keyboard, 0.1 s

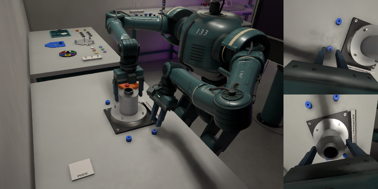R -43 481 797, 0 100 -1, 91 0 41, 96. L 67 529 695, -25 96 -14, -49 0 87, 33. Base. Camera 593, 1 51 86, 100 -2 0

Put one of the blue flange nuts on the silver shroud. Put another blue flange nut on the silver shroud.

R> r13 w1
